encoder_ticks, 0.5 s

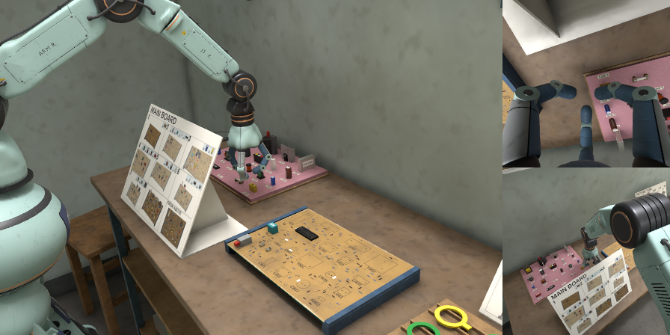R joints 9 51 84 2 41 -56, 564 -92 91, -1 1 -100, 70 72 0, 29, tips 0 -24 133, 19 11 132, -19 11 133. Torso joints 311. Base. Camera 8 -1124 626, 44 80 -40, 85 -52 -9
2152,2624,2999,2066,2518,1408,29,0,-24,133,19,11,132,-19,11,133,311,0,0,2048

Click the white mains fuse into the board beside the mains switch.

2087,2640,2976,2062,2517,1249,27,0,-21,133,19,11,133,-19,11,133,311,0,0,2048
